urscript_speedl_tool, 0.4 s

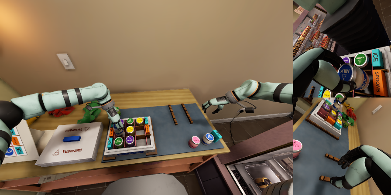R 363 444 351, 0 100 0, -95 0 32, 31, tips 13 18 104, 18 61 105, 4 61 105. L -160 481 281, 0 100 0, -72 0 69, 42, tips 14 -12 105, 18 -67 106, 3 -66 105. Base. Camera 647, 0 69 72, 100 0 0

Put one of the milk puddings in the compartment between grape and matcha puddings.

speedl(in_tool([0.000, 0.000, 0.000, 0.00, 0.00, 0.00]), a=5) # right
rq_move(157) # right
set_thumb([0.000, 0.000, 0.000]) # right
set_index([0.000, 0.000, 0.000]) # right
set_middle([0.000, 0.000, 0.000]) # right
speedl(in_tool([-0.001, 0.002, 0.029, 0.00, 0.00, 0.00]), a=5) # left
rq_move(170) # left
set_thumb([0.000, 0.000, 0.000]) # left
set_index([0.000, 0.000, 0.000]) # left
set_middle([0.000, 0.000, 0.000]) # left
set_base([0.000, 0.000, 0.000])
